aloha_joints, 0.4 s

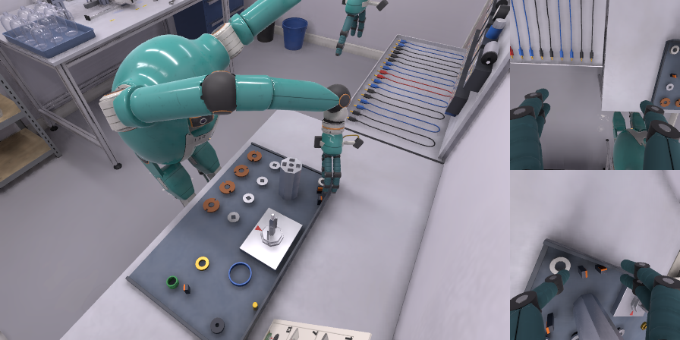R joints 140 20 -117 58 -69 82 -63, 621 -21 74, 22 -36 -91, 46 -78 42, 73, tips 0 -46 146, 12 45 147, -12 45 147. L joints 146 84 -88 81 -66 115 -58, 485 348 301, 0 0 -100, 0 -100 0, 126, tips 0 75 145, 12 -74 147, -12 -74 147. Torso joints 393. Base. Camera 748 -564 728, -38 54 -76, 83 55 -2
[2.545, 1.465, -1.527, 1.416, -1.148, 2.013, -1.009, 1.00, 0.000, 0.075, 0.145, 0.012, -0.074, 0.147, -0.012, -0.074, 0.147, 2.449, 0.357, -2.036, 1.014, -1.201, 1.432, -1.104, 0.58, 0.000, -0.046, 0.146, 0.012, 0.045, 0.147, -0.012, 0.045, 0.147, 0.393, 0.000, 0.000, 0.000]

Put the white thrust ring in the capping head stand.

[2.545, 1.465, -1.527, 1.416, -1.148, 2.013, -1.009, 1.00, 0.000, 0.075, 0.145, 0.012, -0.074, 0.147, -0.012, -0.074, 0.147, 2.421, 0.342, -2.042, 1.010, -1.215, 1.409, -1.088, 0.58, 0.000, -0.046, 0.146, 0.012, 0.045, 0.147, -0.012, 0.044, 0.147, 0.393, 0.000, 0.000, 0.000]
